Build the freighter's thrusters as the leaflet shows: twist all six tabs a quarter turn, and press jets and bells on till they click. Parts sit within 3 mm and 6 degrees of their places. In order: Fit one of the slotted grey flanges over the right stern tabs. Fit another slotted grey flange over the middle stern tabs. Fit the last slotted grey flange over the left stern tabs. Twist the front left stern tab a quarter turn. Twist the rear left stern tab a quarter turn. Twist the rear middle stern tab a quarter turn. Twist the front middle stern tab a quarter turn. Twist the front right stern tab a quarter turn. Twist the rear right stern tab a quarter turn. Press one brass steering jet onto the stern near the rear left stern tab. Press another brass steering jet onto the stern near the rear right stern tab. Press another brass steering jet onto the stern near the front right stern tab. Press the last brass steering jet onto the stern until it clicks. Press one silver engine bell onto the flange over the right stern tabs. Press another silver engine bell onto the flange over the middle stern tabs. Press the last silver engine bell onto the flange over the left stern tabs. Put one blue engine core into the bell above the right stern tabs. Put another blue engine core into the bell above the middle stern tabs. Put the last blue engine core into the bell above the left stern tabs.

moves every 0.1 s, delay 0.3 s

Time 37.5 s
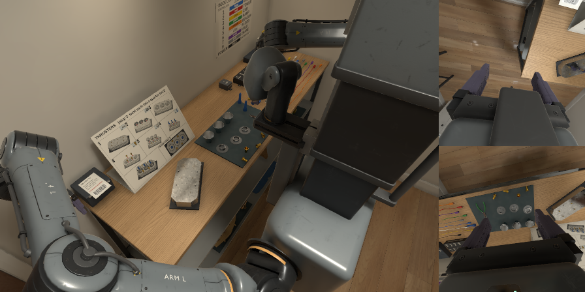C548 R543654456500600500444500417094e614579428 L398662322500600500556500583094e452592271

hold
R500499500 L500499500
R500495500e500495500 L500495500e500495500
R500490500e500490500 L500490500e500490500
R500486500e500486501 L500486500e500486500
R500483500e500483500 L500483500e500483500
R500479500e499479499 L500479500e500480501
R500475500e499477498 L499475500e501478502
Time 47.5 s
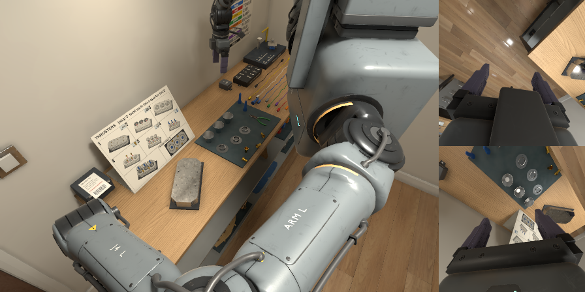C548 R501657501497600491541493409094e570567522 L446673291500600500507500600094e500569254

R504548456502472500500e473543497
R502540456502472501500e473536495
R502534458502472501500e471533492
R501528462502474502500e473527491
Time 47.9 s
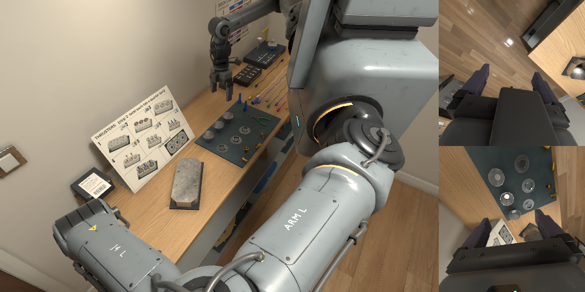C548 R502680485502600492571493430094e563584523 L446673291500600500507500600094e500569254

R501522466502476502500e475521491
R502517471503479502500e477517491
R501513477503482502500e481514492
R501509482502486502500e485511492
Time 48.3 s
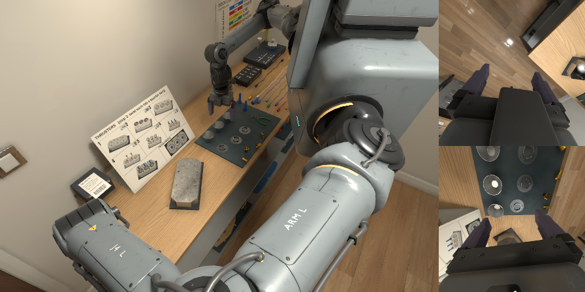C548 R503694468502600496594496465094e551598520 L446672291500600500507500600094e500569254

R500506488501490501500e490507495 L500500501
R500503493501494500500
hold
hold
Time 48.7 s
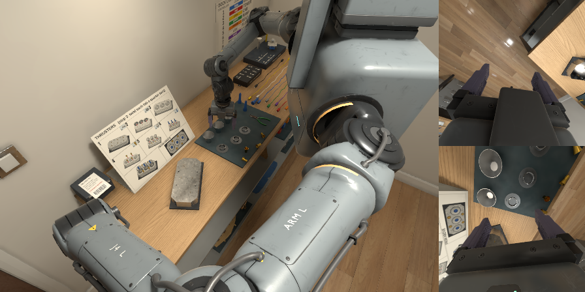C548 R504699458500600500599500489094e542605516 L446673291500600500507500600094e500569254

hold
R503503502499498500460
R506507505499495500460
R511512509500491500460
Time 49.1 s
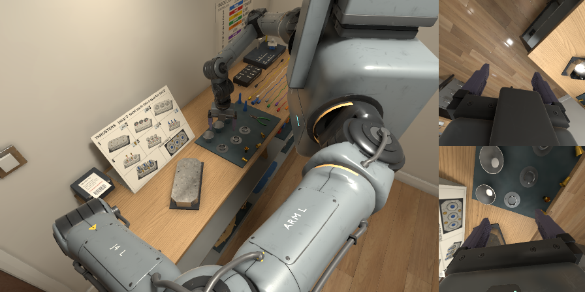C548 R504700457500600500600500493094e540606515 L446672291500600500507500600094e500569254

R513516511500487501500
R516518512500485501465
R517519514500484500500
R517520514500483500500
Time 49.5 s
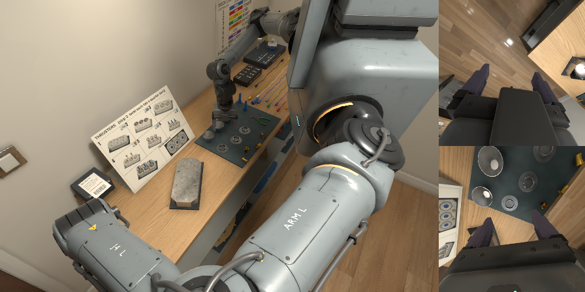C548 R507703460500600500600500504074e543605516 L446672291500600500507500600094e500569254

R517520514500484500500
R518519514500484500500
R516519513499484500500
R514520511499487500500
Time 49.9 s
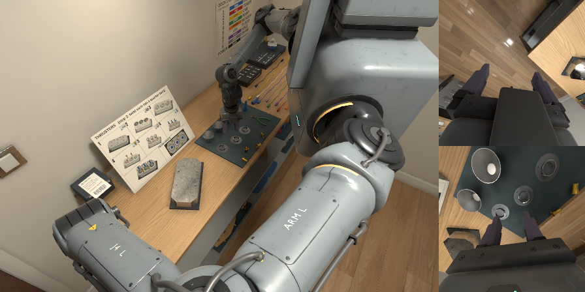C548 R514712466500600500596500528047e549604518 L446672291500600500507500600094e500569254

R510519508500490501500
R506515505500494501500
R502510502500498500500
R500505500
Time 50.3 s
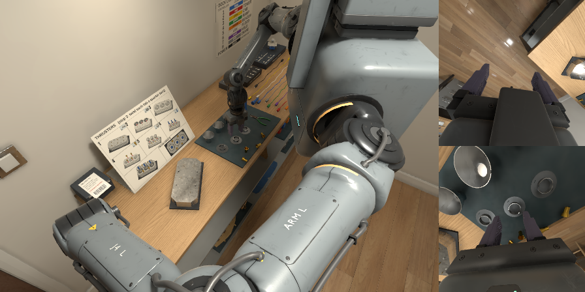C548 R521722471500600499587500549047e555603519 L446672291500600500507500600094e500569254

hold
L500500500
hold
R500501500
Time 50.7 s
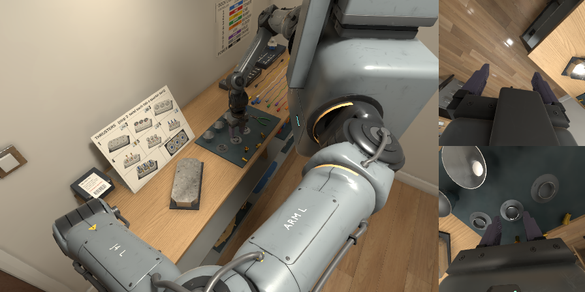C548 R522725472500600499586500551047e554605519 L446672291500600500507500600094e500569254

R500505500
R501510500
R501516500501499500500
R500520500501499500494
R499516499
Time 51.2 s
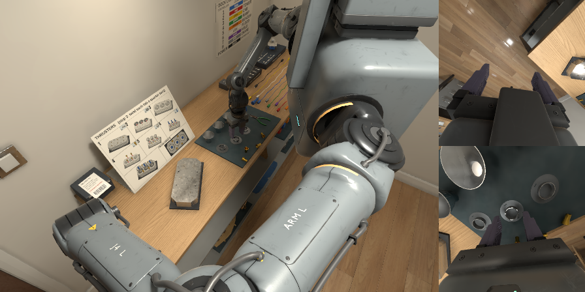C548 R522726472500600500586500551047e554605519 L446672291500600500507500600094e500569254

R500510500
R500505501
hold
hold
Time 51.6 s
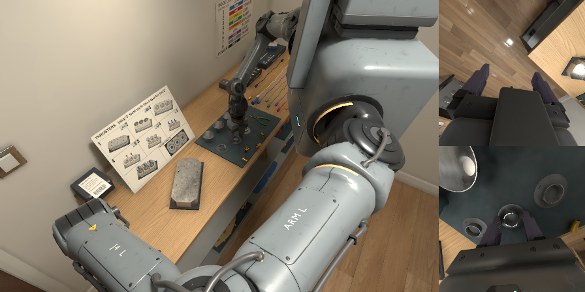C548 R522733472500600500586500552047e552610517 L446672291500600500507500600094e500569254

R500500500500500500460
hold
hold
hold
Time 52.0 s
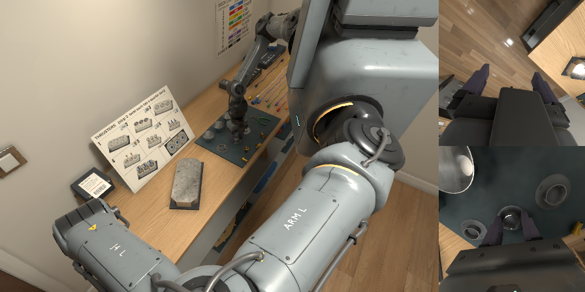C548 R522734472500600500586500552034e552611516 L446672291500600500507500600094e500569254

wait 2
R500494499
R497487497
R488478491500498500500
R480471483500495500500
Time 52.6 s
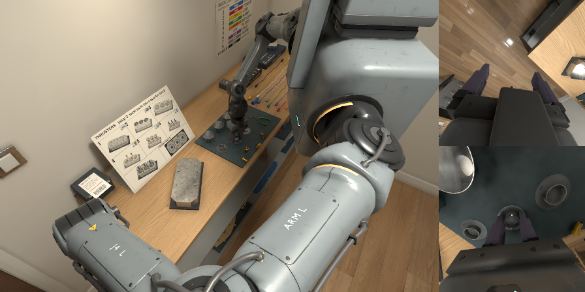C548 R522734472500600500586500552032e552611516 L446672291500600500507500600094e500569254

R468469473500492500500e476502495
R459472466500490500500
R454479461500489500500
R452487459500488500500
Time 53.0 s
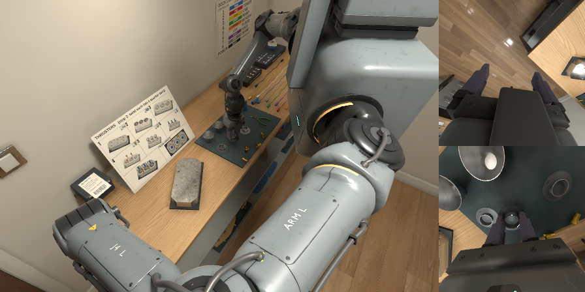C548 R516723466500600500583500556032e551608517 L446673291500600500507500600094e500569254

R450494457500488500500
R449498457500488500500
R449500457500488500500
R450500458501488500500
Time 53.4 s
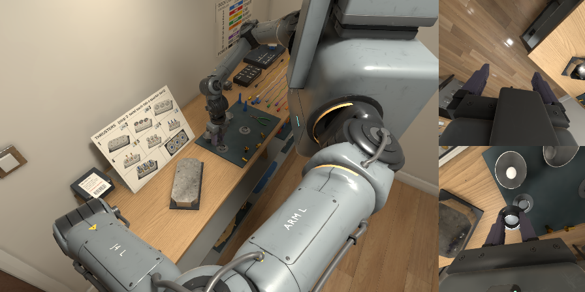C548 R495716449499600500572501569032e534615509 L446672291500600500507500600094e500569254

R457503462501489500500
R466506470500492500500
R480508483500495501500
R491508493
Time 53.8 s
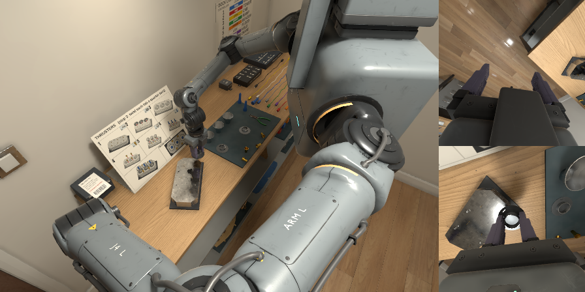C548 R474716430500600500558500581032e513622490 L446672291500600500507500600094e500569254

R498505498
R500502499499500500500
hold
hold
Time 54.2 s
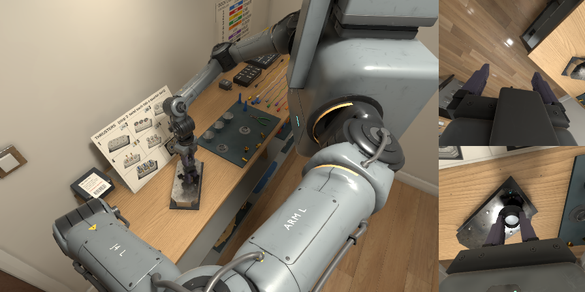C548 R466719423500600501553500585032e506624479 L446672291500600500507500600094e500569254

R500503500501501500500
R501506499501502499500e497500495
R501507499
R500505500500501500500
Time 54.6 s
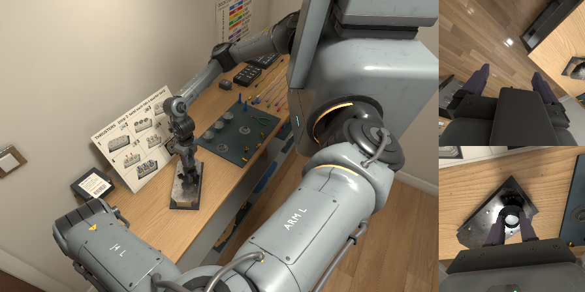C548 R466719423500600500553500585032e506624479 L446672291500600500507500600094e500569254

R500504501
R499503500
R498502500
R498503500
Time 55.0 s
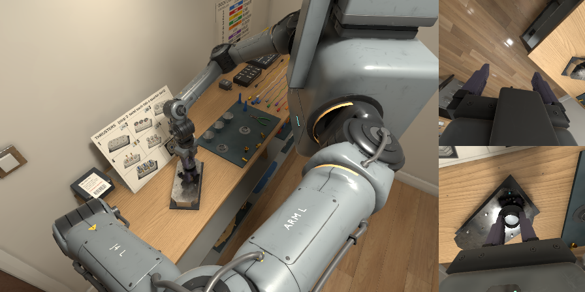C548 R467722423501600501555499584032e505624478 L446672291500600500507500600094e500569254

hold
hold
hold
R500503500
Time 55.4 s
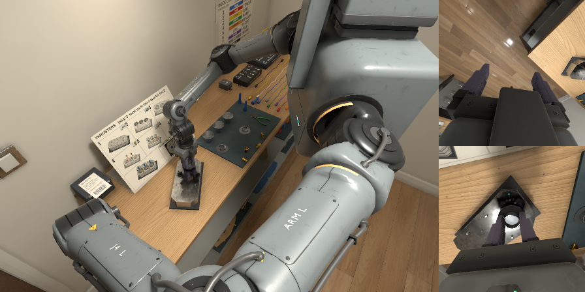C548 R466723423501600501555499584032e505625477 L446673291500600500507500600094e500569254

R500506500500500500512
hold
hold
hold
R500500500
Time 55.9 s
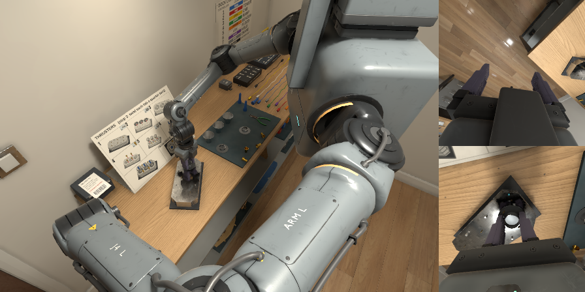C548 R466725423501600501555499584032e505626477 L446672291500600500507500600094e500569254

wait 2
R501495500
R502490502
R508486508
R517486515500499500500
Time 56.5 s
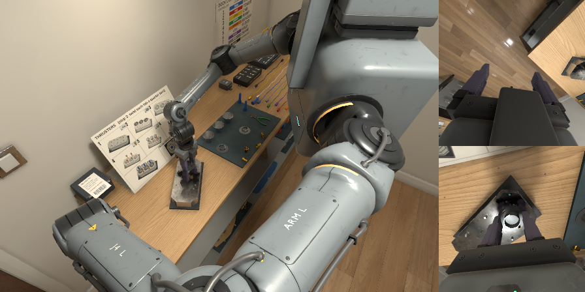C548 R466724423501600501555499584044e505625477 L446672291500600500507500600094e500569254

R529491525500498500500
R537496533500498500500
R542499537500498500500
R543501537499497500500
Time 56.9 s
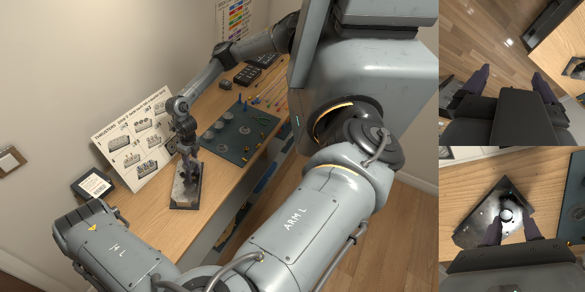C548 R471719428500600501554499584044e510623486 L446672291500600500507500600094e500569254

R543503537499497500500
R541506537500498499500
R535510531500498499500
R527513524500498500500
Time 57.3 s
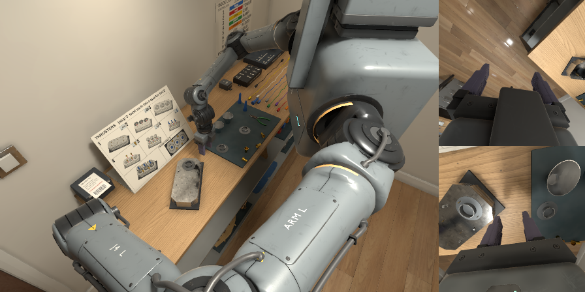C548 R489718444500600500551500586044e526618503 L446672291500600500507500600094e500569254

R516513514
R507510506
hold
hold
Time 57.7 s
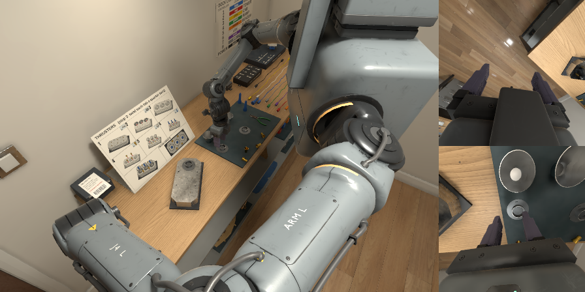C548 R502722456500600500548499588044e536615510 L446672291500600500507500600094e500569254

R500500500
hold
R500501500
R500505500500501500500
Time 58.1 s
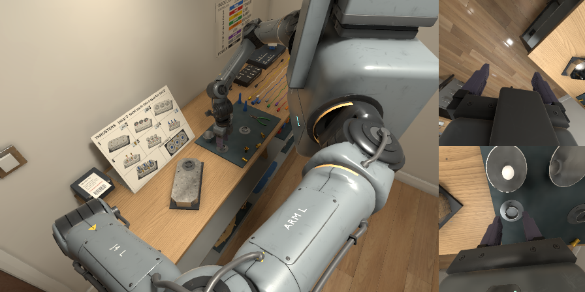C548 R504725457500600500548500588044e538615511 L446672291500600500507500600094e500569254

R500511500
R500516500499501500500
R500519500499502500496
R500516500
R500511499
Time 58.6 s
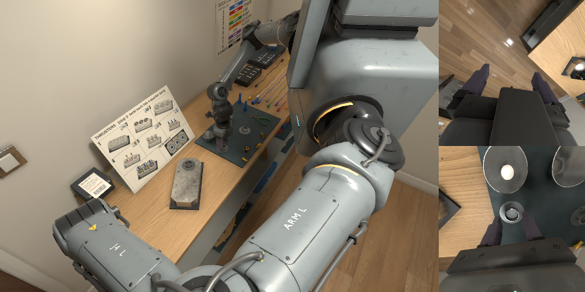C548 R504729457500600500549500587044e538617510 L446672291500600500507500600094e500569254

hold
hold
hold
R500500500500500500460
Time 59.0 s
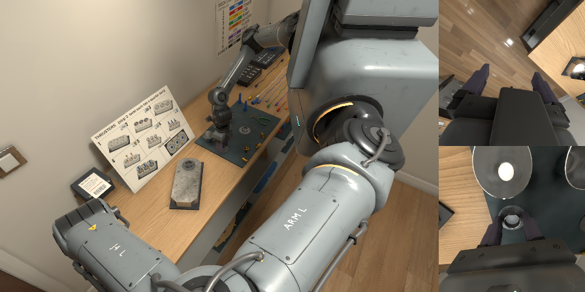C548 R504734457500600500550500586041e537619508 L446672291500600500507500600094e500569254

hold
hold
hold
hold
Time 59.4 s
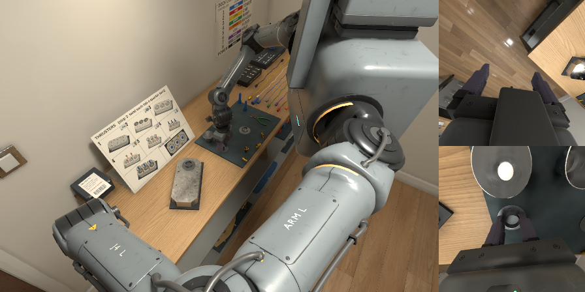C548 R504734457500600500550500586032e537619508 L446672291500600500507500600094e500569254

hold
R499495500
R498488498500499500500e497493503
R493479492500497500500e492492501
R487472483500495500500
R479469472500493500500
R473471463501490500500
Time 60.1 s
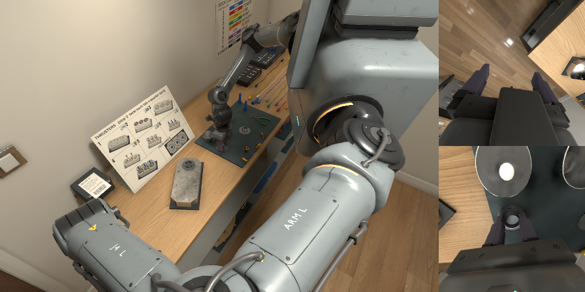C548 R504731456500600500549500587032e536617509 L446673291500600500507500600094e500569254

R468478457501488500500
R466486455500488500500
R465493453500487500500
R464497452500486500500
